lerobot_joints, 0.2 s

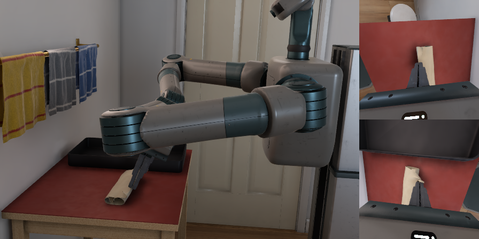R joints 93 29 -106 130 62 -82 15, 524 -92 47, 35 0 -94, -94 0 -35, 1. L joints 84 25 -95 126 60 -92 13, 529 54 47, 36 0 -93, 93 1 36, 2. Torso joints 624. Base. Camera 272 1220 539, 10 -97 -23, -99 -11 3
{"right_j1.pos": 92.8, "right_j2.pos": 28.8, "right_j3.pos": -105.9, "right_j4.pos": 129.7, "right_j5.pos": 61.7, "right_j6.pos": -82.2, "right_j7.pos": 15.0, "right_grip.pos": 1, "left_j1.pos": 83.8, "left_j2.pos": 24.7, "left_j3.pos": -95.0, "left_j4.pos": 126.1, "left_j5.pos": 60.3, "left_j6.pos": -91.9, "left_j7.pos": 12.8, "left_grip.pos": 1, "t1.pos": 623.6, "forward.pos": 0.0, "left.pos": 0.0, "turn_left.pos": 0.0}

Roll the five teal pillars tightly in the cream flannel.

{"right_j1.pos": 91.3, "right_j2.pos": 28.5, "right_j3.pos": -107.2, "right_j4.pos": 131.6, "right_j5.pos": 56.6, "right_j6.pos": -83.4, "right_j7.pos": 18.0, "right_grip.pos": 0, "left_j1.pos": 82.8, "left_j2.pos": 24.2, "left_j3.pos": -96.7, "left_j4.pos": 127.8, "left_j5.pos": 55.9, "left_j6.pos": -92.9, "left_j7.pos": 15.2, "left_grip.pos": 1, "t1.pos": 623.6, "forward.pos": -0.1, "left.pos": 0.0, "turn_left.pos": 0.0}
